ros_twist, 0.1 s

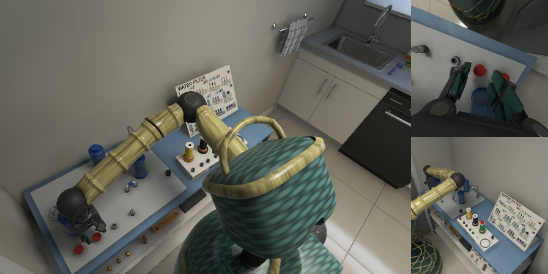R 422 336 85, 0 0 -100, -34 94 0, 46. Camera -1 203 986, 56 -39 -73, -46 -88 11

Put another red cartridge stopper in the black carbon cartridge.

twist: {linear: {x: 0.000, y: 0.000, z: 0.000}, angular: {x: 0.00, y: 0.00, z: 0.00}}
gripper: {position: 0.046}
